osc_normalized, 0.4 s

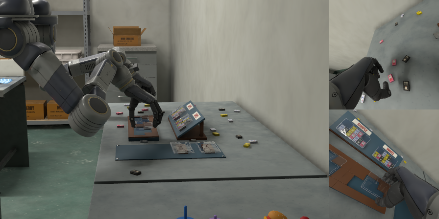R 448 -9 50, 0 0 -100, 100 -1 0, 56, tips 15 10 125, 21 81 126, 4 81 125, -13 80 121, -28 78 109. L 467 465 32, 0 0 -100, -88 -47 0, 17, tips 17 -25 106, 17 -69 108, 6 -44 75, -10 -40 66, -22 -39 60. Base. Camera 374 -1601 407, 9 98 -19, 100 -9 0

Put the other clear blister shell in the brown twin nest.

[-0.025, 0.187, -0.053, 0.006, 0.002, 0.012, 0.13, 0.000, 0.000, 0.000, 0.000, 0.000, 0.000, 0.000, 0.000, 0.000, 0.000, 0.000, 0.000, 0.000, 0.000, 0.000, 0.000, 0.000, 0.000, 0.000, 0.000, 0.000, 0.63, 0.000, 0.000, 0.000, 0.000, 0.000, 0.000, 0.000, 0.000, 0.000, 0.000, 0.000, 0.000, 0.000, 0.000, 0.000, 0.000, 0.000, 0.000]
